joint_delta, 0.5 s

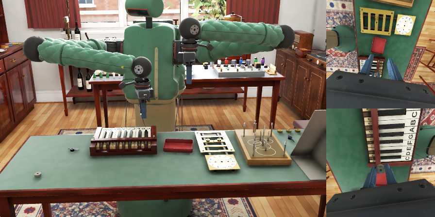R joints 103 25 -99 110 100 -83 -25, 670 54 967, -1 0 -100, -95 -31 1, 24. L joints 114 55 -95 117 -72 97 152, 657 251 1122, 0 0 -100, 100 0 0, 39. Torso joints 574. Base. Camera 2026 286 1490, -93 -10 -34, -10 99 -1

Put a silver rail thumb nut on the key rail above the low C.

R468447467467464544756476 L501499500500501500501500 B500500500
